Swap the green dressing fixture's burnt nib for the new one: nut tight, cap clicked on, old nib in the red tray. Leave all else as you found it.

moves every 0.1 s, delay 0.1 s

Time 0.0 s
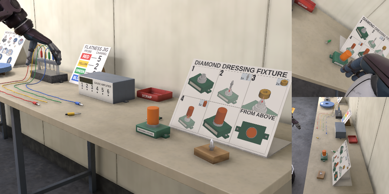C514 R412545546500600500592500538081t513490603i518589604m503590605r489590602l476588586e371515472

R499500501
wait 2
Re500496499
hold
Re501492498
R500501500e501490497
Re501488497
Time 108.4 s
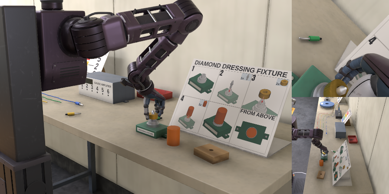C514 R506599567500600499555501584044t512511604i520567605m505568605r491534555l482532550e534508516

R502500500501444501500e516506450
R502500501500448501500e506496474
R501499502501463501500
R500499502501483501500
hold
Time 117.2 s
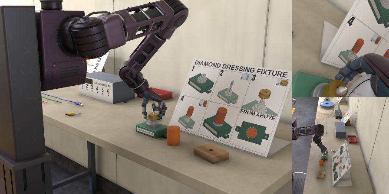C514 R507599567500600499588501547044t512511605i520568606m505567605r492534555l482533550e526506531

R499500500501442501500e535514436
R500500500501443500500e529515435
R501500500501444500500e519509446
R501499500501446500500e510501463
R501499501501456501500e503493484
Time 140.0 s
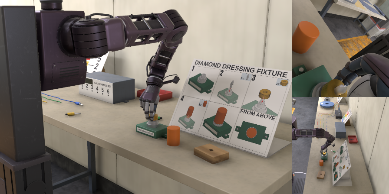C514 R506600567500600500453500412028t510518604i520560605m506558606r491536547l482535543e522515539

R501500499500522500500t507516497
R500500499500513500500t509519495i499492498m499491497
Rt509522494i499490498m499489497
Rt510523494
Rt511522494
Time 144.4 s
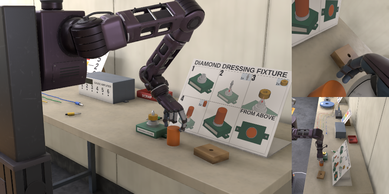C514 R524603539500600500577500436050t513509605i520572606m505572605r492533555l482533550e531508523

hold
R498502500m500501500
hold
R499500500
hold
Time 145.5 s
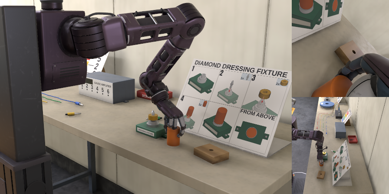C514 R524606539500600500577500436041t513513605i520566605m505566606r492533555l482533550e531510524

Rt502524494i499489498
Ri499487498m500485496r500500498l501500498
Rt501518496i499489498m500487497r500500498
Rr500500498l501501498
Rr500500498l500500498
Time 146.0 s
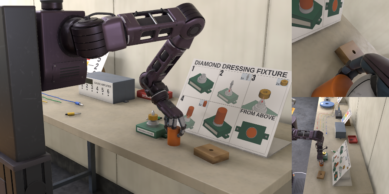C514 R525606539500600500577500436038t513514604i521565605m505565605r492533551l483533546e531510524

R499498500i498491499m500489497r500500498
R499491500r500500498l500500498
R499481500
R498468500e498472492
R498458501e494462491
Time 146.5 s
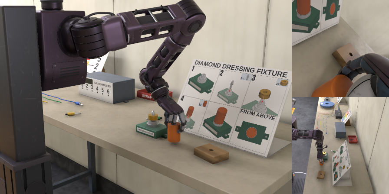C514 R525599539500600500577500436039t513514604i520565605m505565605r492533549l482533544e531504522

R496452504500498500500t501521495m500488497r500501499l500501499e489454492
R493452509500495500500t501524494i499489498m500487496e482453497
R485464521500487500500t501526493i499488498m500486496e477463510
R478478534499479500500t502527493i499487498m500485496r500501499l500501500e474476522
R473490541499475500500t501520496i499491499m500489497e475489529
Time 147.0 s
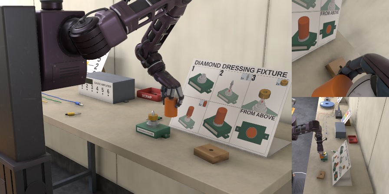C514 R519579547500600500587500450038t513514604i520564605m505565605r492534548l482534543e521484524

R472497543500474500500t501519496e479497528
R474500541500474500500r499501499e482501525
R476502536500476500500t501522495i498490498m499488497e484504522
R482509525501484500500t502525494i498488498m499486496e489508518
R491515513501492500500t502528492i498487497m500485495r500501500
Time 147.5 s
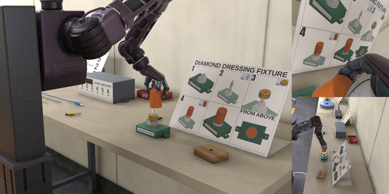C514 R508580566500600499599500489038t513514604i520565605m505565605r491536547l482535543e512485537

R497515504t502524494i499489498m500487496
R499510501t501519496i499491499m501489497l500500499
R499505499
hold
hold
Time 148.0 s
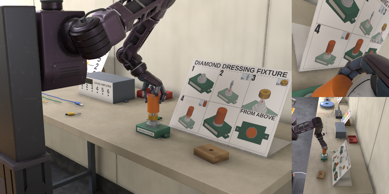C514 R507585567500600500600500491039t513514605i520565606m505565605r491536547l481535542e512489540

hold
R499505500
R498511500
R498514501
R499514500
R499516500
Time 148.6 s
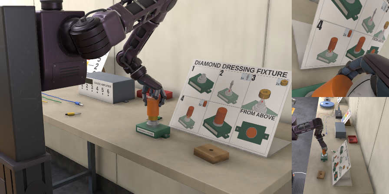C514 R507589567500600500600500491039t513514605i520564606m505565605r491536547l481535542e512493542

R499516500
R499514500
R499511500
R499509499
R499508500
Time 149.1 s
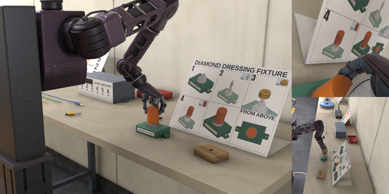C514 R507596567500600500600500491039t512514604i520564606m505565605r491536547l481535542e513499544

Rt502523495i499490498m499488497
R499506500t502525494i499489498m499487497
Rt503528492i499488497m500486496
hold
hold
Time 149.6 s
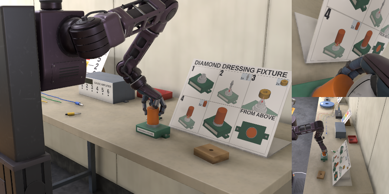C514 R507597567501600500600499491038t512514604i521564605m505565605r491536547l481535542e513499544

R499502500
R499500501
R499498501
R499496500
R499496500
hold
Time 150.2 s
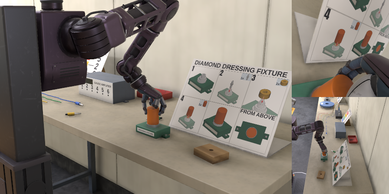C514 R507596567500600500600500491038t513514604i521564605m505565605r491536547l481535542e513499544

hold
Rt501514497i499494499m500492498
Rt500501500i500499500m500499500
Rt500498500i500502500m500502500
Rt500496500i500504500m500504500
Rt500490500i500511500m500511500r500500501l500500501
Rt500489500i499511500m500511500r500500503l500499503
R499500500t500493500i499507500m500506500r500499503l501498505
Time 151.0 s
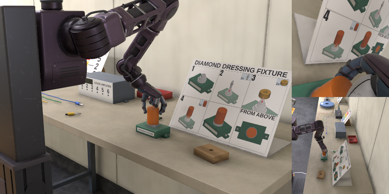C514 R507595567500600500600500491053t512506604i521572605m505573605r491536547l481535543e513498544

Rt500498500r500498506l501499503
Rt500501500i500499500r500499503
Rm500499500r500500503l500500501
R499495500r500500502
R499486500l500500501
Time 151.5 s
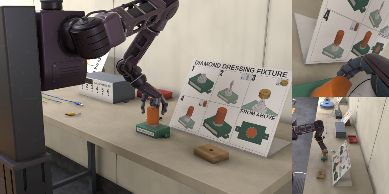C514 R507595567500600500600500491061t512503604i520575605m505576605r492535553l482533547e513498543

R498474499l500500501e497476492
R495464497r500499501l500500501
R489460490l500500501
R481464482l501500501
R478472479r500500501l501500501
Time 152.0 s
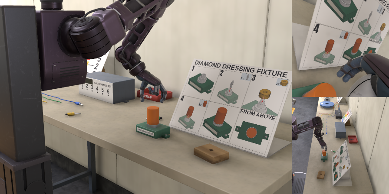C514 R504580564500600500600500491060t512503604i520575605m505576605r492534555l482533548e511483537

R481481482
R488490489l500500501
hold
hold
hold
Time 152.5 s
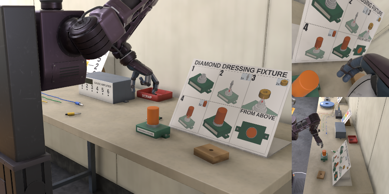C514 R498573558500600500600500491060t512503604i520575605m505576605r492534556l482533550e509479535

hold
hold
hold
hold
hold
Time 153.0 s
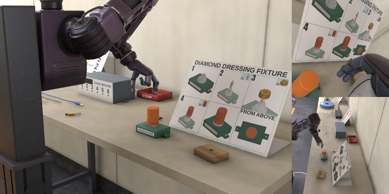C514 R498573558500600500600500491060t512503604i520575605m505576605r492534556l482533550e509479535

hold
hold
hold
hold
hold
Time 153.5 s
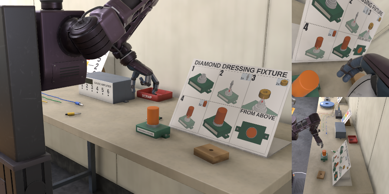C514 R498573558500600500600500491060t512503604i520575605m505576605r492534556l482533550e509479535

done
